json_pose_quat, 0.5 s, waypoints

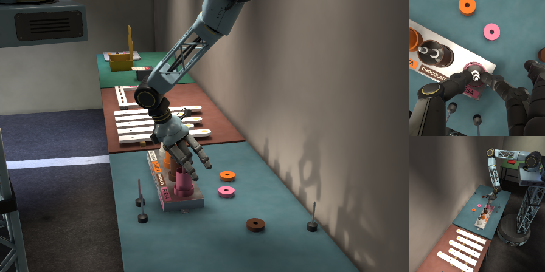R 505 85 934, 39 2 -92, 17 -98 5, 14, tips 0 -21 176, 30 95 176, 0 16 178, -30 96 176. Camera -91 -1154 1576, 44 81 -37, 88 -48 1
{"arm": {"position": [0.505, 0.085, 0.934], "rotation": [0.008, 0.976, 0.090, 0.198], "gripper": 0.014, "thumb": [0.000, -0.021, 0.176], "index": [0.030, 0.095, 0.176], "middle": [0.000, 0.016, 0.178], "ring": [-0.030, 0.096, 0.176]}}

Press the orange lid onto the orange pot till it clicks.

{"arm": {"position": [0.574, 0.107, 0.925], "rotation": [-0.002, 0.973, 0.113, 0.201], "gripper": 0.054, "thumb": [0.000, -0.042, 0.176], "index": [0.030, 0.124, 0.158], "middle": [0.000, 0.039, 0.178], "ring": [-0.030, 0.123, 0.158]}}
